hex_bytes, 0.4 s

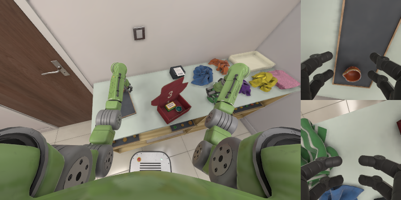R 466 617 436, 0 99 10, -100 0 0, 24, tips 18 -21 131, 18 20 130, -18 20 130, -18 -21 131. L -215 662 504, -10 99 9, -85 -4 -52, 65, tips 19 40 146, 18 -40 147, -18 -40 146, -18 40 146. Base. Head 0 57. Camera 761, 0 84 54, 100 0 0

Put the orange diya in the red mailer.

7FE8057FE800800800CD580080080080080080080080080080080080046C85C8EB86F79C8047C1800800800800800800800800800800800800800800800800800
